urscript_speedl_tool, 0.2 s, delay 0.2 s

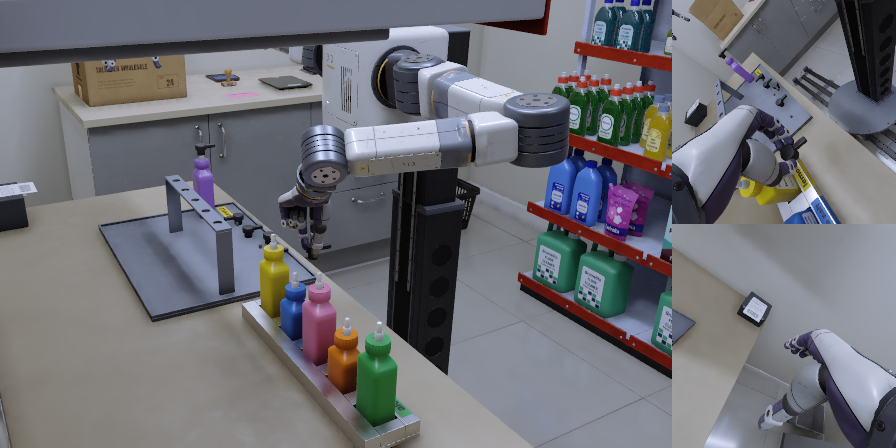R -498 315 1735, 0 100 0, -90 0 -43, 96, tips 15 -12 123, 21 106 124, 4 106 125, -13 107 122, -28 104 102. L -33 504 1092, -1 100 0, 31 0 -95, 18, tips 15 -29 124, 24 -62 126, 6 -62 125, -10 -41 57, -21 -41 52. Base. Camera 640, 1 39 92, 100 -1 0

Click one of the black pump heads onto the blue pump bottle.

speedl(in_tool([0.000, 0.000, 0.000, 0.00, 0.00, 0.00]), a=5) # right
rq_move(0) # right
set_thumb([0.000, 0.000, 0.000]) # right
set_index([0.000, 0.000, 0.000]) # right
set_middle([0.000, 0.000, 0.000]) # right
set_ring([0.000, 0.000, 0.000]) # right
set_little([0.000, 0.000, 0.000]) # right
speedl(in_tool([-0.122, 0.159, -0.082, 0.03, -0.02, -0.05]), a=5) # left
rq_move(247) # left
set_thumb([0.000, 0.000, 0.000]) # left
set_index([0.000, 0.000, 0.000]) # left
set_middle([0.000, 0.000, 0.000]) # left
set_ring([0.000, 0.000, 0.000]) # left
set_little([0.000, 0.000, 0.000]) # left
set_base([0.000, 0.000, 0.00])
